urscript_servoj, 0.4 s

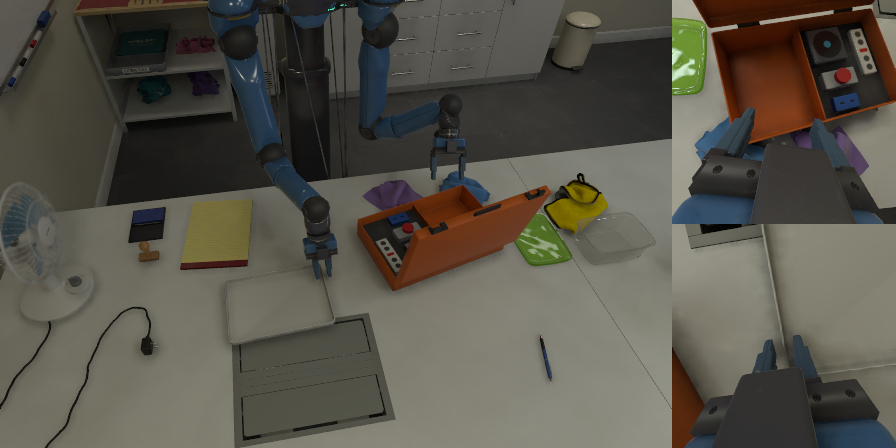R joints -20 19 84 -5 -86 16, 592 -48 25, 31 2 -95, 7 -100 0, 27. L joints 51 -7 137 33 -107 -45, 372 398 161, 58 -10 -81, -17 -99 0, 80. Torso joints 618. Base. Camera 1444 -143 1182, -67 11 -74, 16 99 0
servoj([-0.3508, 0.3385, 1.4614, -0.0848, -1.5001, 0.2735]) # right
rq_move(182) # right
servoj([0.8982, -0.1222, 2.3859, 0.5689, -1.8692, -0.7867]) # left
rq_move(38) # left
set_torso([0.618])
set_base([0.000, 0.000, 0.0000])

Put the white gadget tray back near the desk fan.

servoj([-0.3517, 0.3351, 1.4471, -0.0873, -1.4792, 0.2759]) # right
set_base([0.000, 0.000, -0.0002])
